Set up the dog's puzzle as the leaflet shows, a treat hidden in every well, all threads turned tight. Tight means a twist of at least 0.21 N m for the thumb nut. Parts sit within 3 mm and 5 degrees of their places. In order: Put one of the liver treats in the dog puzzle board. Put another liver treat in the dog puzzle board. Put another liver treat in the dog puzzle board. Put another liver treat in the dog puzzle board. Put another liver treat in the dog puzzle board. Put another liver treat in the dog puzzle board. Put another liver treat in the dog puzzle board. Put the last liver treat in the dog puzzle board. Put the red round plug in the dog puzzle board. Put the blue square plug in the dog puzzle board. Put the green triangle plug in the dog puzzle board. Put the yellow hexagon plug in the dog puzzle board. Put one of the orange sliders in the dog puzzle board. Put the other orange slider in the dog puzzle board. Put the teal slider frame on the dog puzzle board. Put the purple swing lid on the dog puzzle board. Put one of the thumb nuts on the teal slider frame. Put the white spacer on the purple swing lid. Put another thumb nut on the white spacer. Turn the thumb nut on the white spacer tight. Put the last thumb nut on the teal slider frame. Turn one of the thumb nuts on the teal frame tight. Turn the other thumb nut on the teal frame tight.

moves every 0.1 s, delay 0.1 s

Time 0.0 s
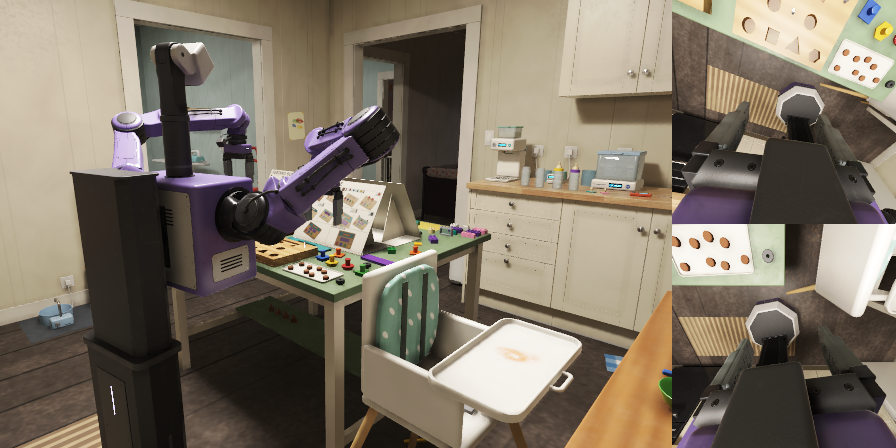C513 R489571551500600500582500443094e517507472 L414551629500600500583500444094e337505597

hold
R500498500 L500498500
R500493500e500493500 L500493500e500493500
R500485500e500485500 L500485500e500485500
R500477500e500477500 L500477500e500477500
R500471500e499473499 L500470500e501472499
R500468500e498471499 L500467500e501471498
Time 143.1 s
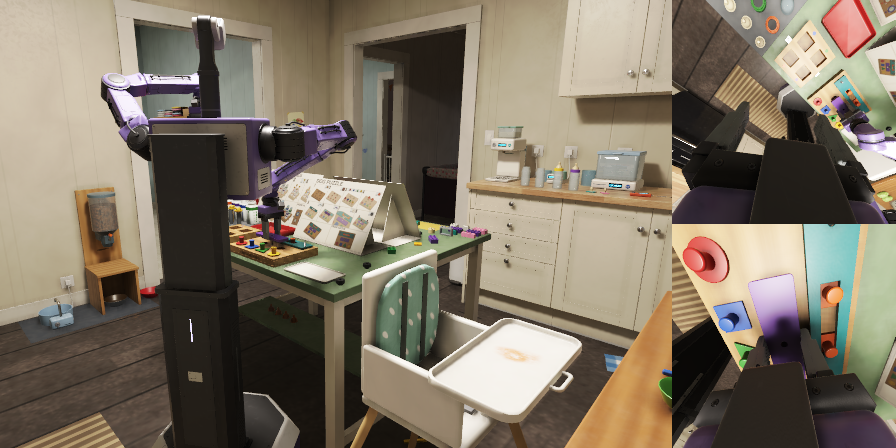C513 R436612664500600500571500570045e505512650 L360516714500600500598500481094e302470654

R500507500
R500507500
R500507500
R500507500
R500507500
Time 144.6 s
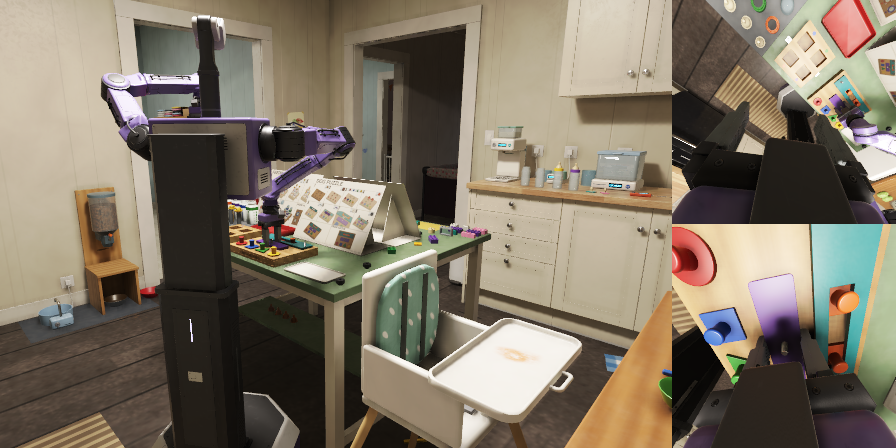C513 R436620664500600500571500570045e504517651 L360516714500600500598500481094e302470654

R500500500500500500510
hold
hold
hold
R500493500
R501484500
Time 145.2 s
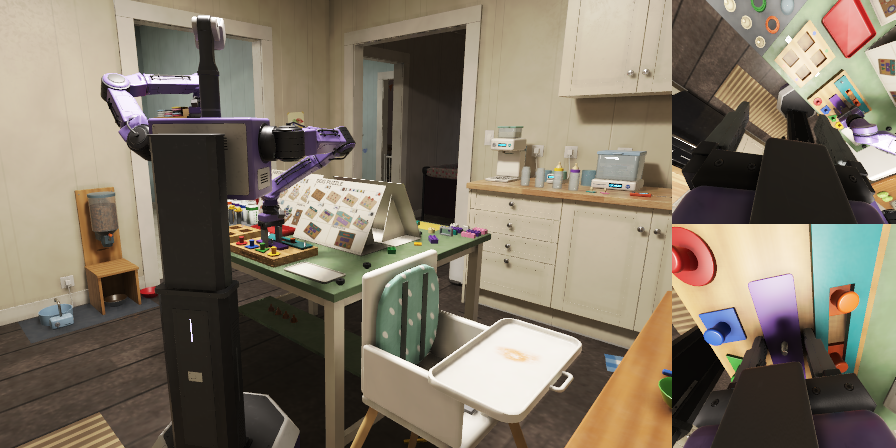C513 R436620664500600500571500570055e504517651 L360516714500600500598500481094e302470654

R503468501500501500500
R508456502500503500500e513470488
R517444506500509500500e523464478
R525438508500516500500e529462469
R532435510500522500500e530462462
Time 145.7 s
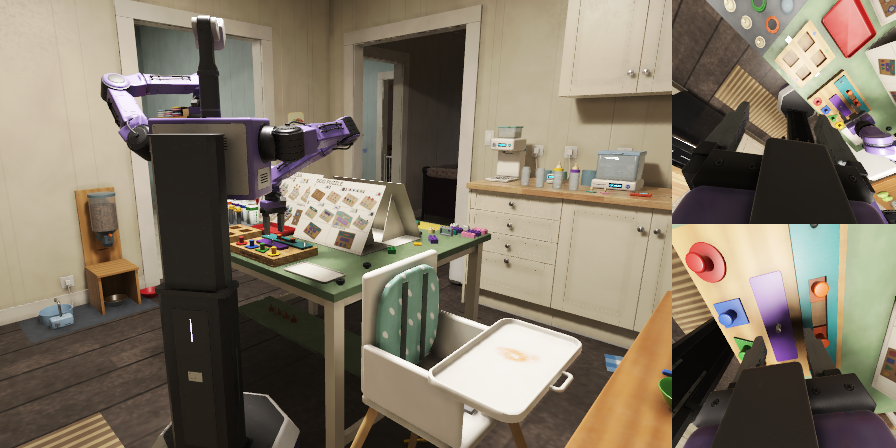C513 R439604665500600500575500566055e508508647 L360516714500600500598500481094e302470654

R535434511499524500500e529464458
R537434512499525500500e525468456
R537434512499526500500e523472455
R537435511499526499500e519476457
R536436511499525499500e515479460
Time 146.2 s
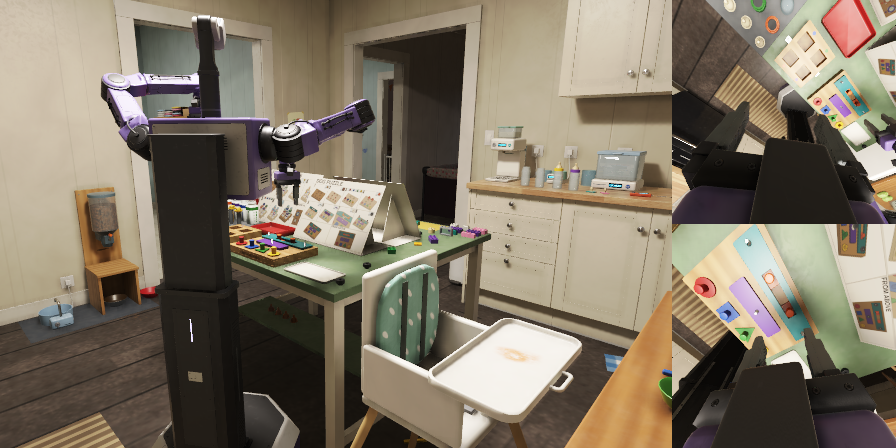C513 R454577670499600501593500537055e520494630 L360516714500600500598500481094e302470654

R533442510500521499500e510483466
R528450509500517500500e507487472
R521463507499511500500e504491481
R515474505
R508486503
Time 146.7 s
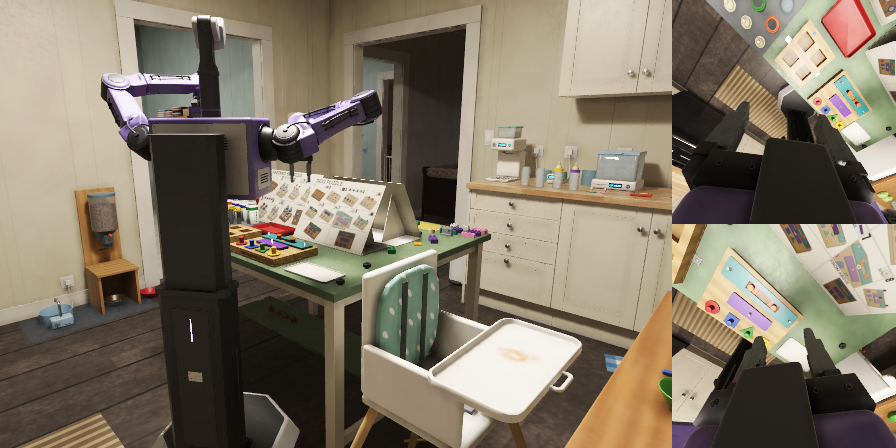C513 R465556673499600501599501512055e525487616 L360516714500600500598500481094e302470654

hold
hold
hold
hold
B500500505
B499500515
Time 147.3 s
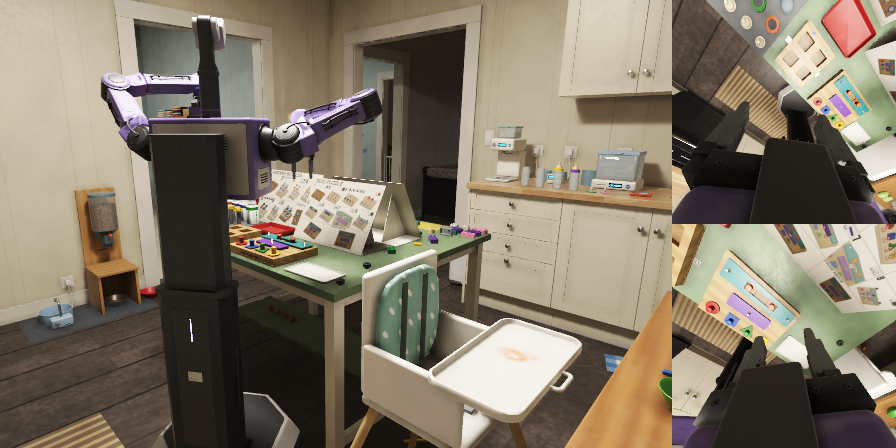C513 R467554674500600500599500511055e525487615 L360516714500600500598500481094e302470654

B498500527
B497500538
R498499500 L497500499 B496500547
B495500556
L498500499 B495500564
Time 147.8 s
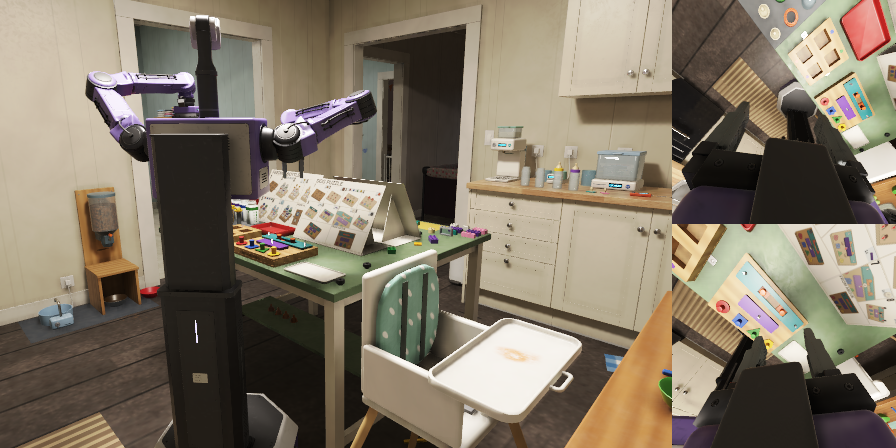C513 R455554680500600500597500523055e521487627 L344516707500600500600500494094e295470642

R499500500 B495500570
B494500575
B493500579
B493500581
L500499498 B493500582
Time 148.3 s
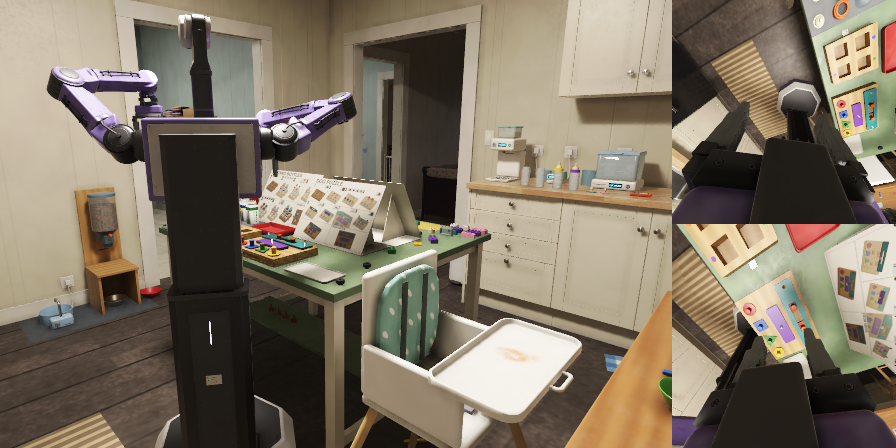C513 R427554689500600500587500549055e506486654 L313516684500600500598500521094e284470610

B494500581
B494500579
B494500575
B494500569
B495500562
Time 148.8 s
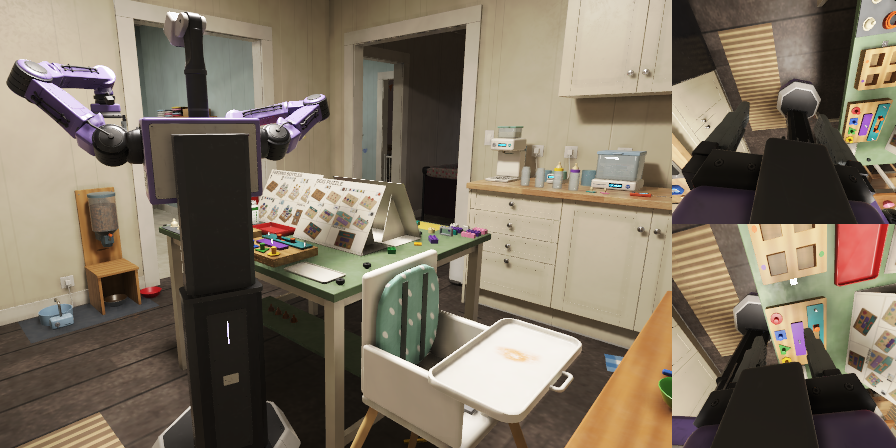C513 R397554689500600500570500571055e482486678 L288516652500600500588500547094e281470572

B495500554
L501500501 B496500545
B497500535
R501500501 L501500502 B498500524
R501500501 B499500512
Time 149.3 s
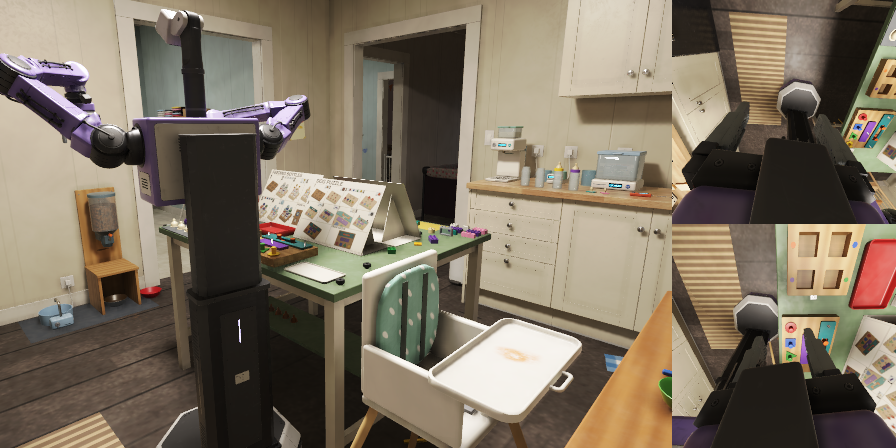C513 R379554685500600500557500582055e463486690 L278516630500600501579500562094e286470548

R502500501 L501500502 B501500504
B506500501
B512500503
B519500505
B525500507
